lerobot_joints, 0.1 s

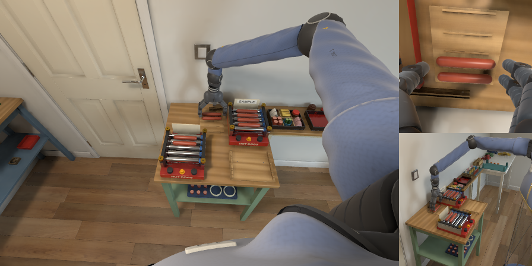R joints 88 37 -119 75 -61 6 61, 868 -370 66, 0 0 -100, 36 93 0, 126, tips 0 -75 177, 15 74 178, -15 73 178. Torso joints 880. Base. Head -19 51. Camera 131 -32 870, 59 -20 -78, -33 -94 0
{"j1.pos": 88.4, "j2.pos": 37.3, "j3.pos": -119.1, "j4.pos": 75.4, "j5.pos": -60.6, "j6.pos": 5.7, "j7.pos": 60.8, "grip.pos": 83, "thumb_x.pos": 0.0, "thumb_y.pos": -75.1, "thumb_z.pos": 176.7, "index_x.pos": 15.2, "index_y.pos": 73.8, "index_z.pos": 178.4, "middle_x.pos": -15.2, "middle_y.pos": 73.5, "middle_z.pos": 178.3, "t1.pos": 879.9, "forward.pos": 0.0, "left.pos": 0.0, "turn_left.pos": 0.0, "pan.pos": -19.1, "tilt.pos": 50.8}

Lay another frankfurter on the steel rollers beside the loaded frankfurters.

{"j1.pos": 87.4, "j2.pos": 37.0, "j3.pos": -119.1, "j4.pos": 74.5, "j5.pos": -60.0, "j6.pos": 5.5, "j7.pos": 60.4, "grip.pos": 83, "thumb_x.pos": 0.0, "thumb_y.pos": -75.2, "thumb_z.pos": 176.7, "index_x.pos": 15.2, "index_y.pos": 73.5, "index_z.pos": 178.3, "middle_x.pos": -15.2, "middle_y.pos": 73.0, "middle_z.pos": 178.2, "t1.pos": 879.9, "forward.pos": 0.0, "left.pos": 0.0, "turn_left.pos": 0.0, "pan.pos": -19.1, "tilt.pos": 50.8}
